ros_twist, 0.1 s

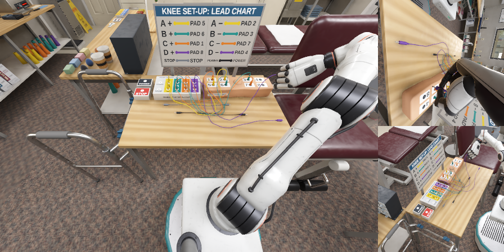R 643 -329 165, 71 19 -67, -46 85 -25, 0, tips 25 54 155, 26 79 157, 9 64 89, -14 61 80, -31 60 72. Base. Head 0 54. Camera 14 155 625, 58 0 -81, 0 -100 0

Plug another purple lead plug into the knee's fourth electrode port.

twist: {linear: {x: 0.130, y: 0.016, z: 0.000}, angular: {x: 0.46, y: -0.38, z: -0.35}}
gripper: {position: 0.000}
thumb: {thumb_x: 0.000, thumb_y: 0.000, thumb_z: 0.000}
index: {index_x: 0.000, index_y: 0.000, index_z: 0.000}
middle: {middle_x: 0.000, middle_y: 0.000, middle_z: 0.000}
ring: {ring_x: 0.000, ring_y: 0.000, ring_z: 0.000}
little: {little_x: 0.000, little_y: 0.000, little_z: 0.000}
cmd_vel: {linear: {x: 0.000, y: 0.000}, angular: {z: 0.00}}
head: {pan: 0.00, tilt: 0.00}
